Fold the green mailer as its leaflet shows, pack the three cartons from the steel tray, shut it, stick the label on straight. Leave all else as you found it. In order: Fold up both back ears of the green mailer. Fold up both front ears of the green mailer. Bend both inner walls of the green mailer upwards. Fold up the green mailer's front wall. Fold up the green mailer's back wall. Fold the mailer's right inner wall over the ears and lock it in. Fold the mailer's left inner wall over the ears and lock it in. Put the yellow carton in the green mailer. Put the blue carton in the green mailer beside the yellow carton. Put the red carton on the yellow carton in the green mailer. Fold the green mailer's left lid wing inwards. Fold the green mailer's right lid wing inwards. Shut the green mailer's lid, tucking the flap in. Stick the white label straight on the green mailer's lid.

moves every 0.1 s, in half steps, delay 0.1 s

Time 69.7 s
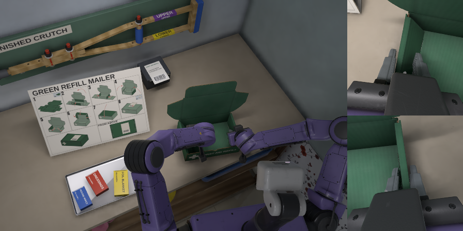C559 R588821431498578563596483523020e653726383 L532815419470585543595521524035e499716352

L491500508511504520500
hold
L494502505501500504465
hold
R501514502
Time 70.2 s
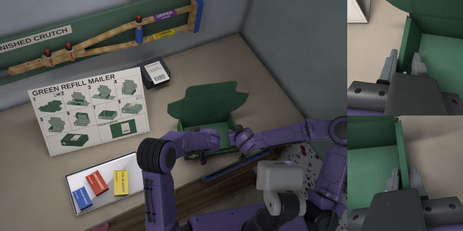C559 R588821431499578563596483523020e653726383 L531814419465580548594526524020e503714352

hold
L503508503497498503500
L503508503497498495500
R499514502 L503508503500498485500
L503508503503498478500
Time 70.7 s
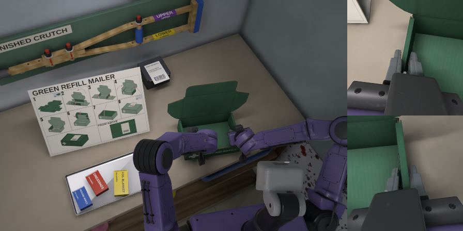C559 R588821431498578563596483523020e653726383 L531814419469581550595521523016e500714351

L501510502504496472500e450508493
Re500512508 L501510502505496470500
L499510502507496471500
L499510502504496480500
hold
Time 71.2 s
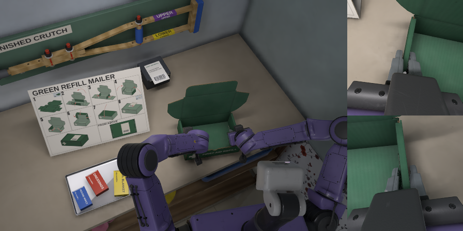C559 R588821431499578563596483523020e654727384 L531814419485584553597502524012e490716348

L497510503
hold
hold
L495522503502498507508
L493536504502498515500
L493548504503498524500
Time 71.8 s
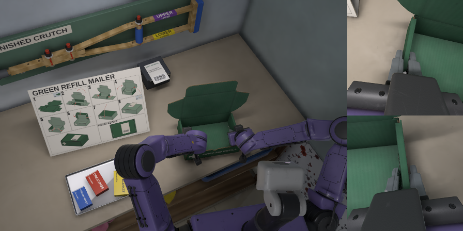C559 R588821431499578563596483523020e654727384 L531815419484583554597503524013e491715348

L493558504503500526508
L492564506502500521500
L492566506502500515508
L492572506500498513500
L494566507500496513508
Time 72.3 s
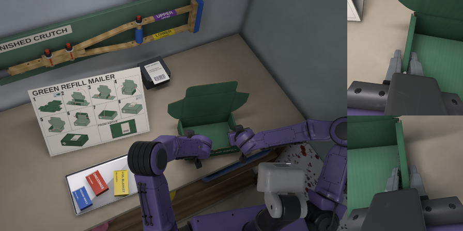C559 R588821431498578563596483523020e654727384 L530818419476578557596513523018e498715351

L494564507
L496552507500496506508
hold
L498538508501496504508
L496536507501496504508
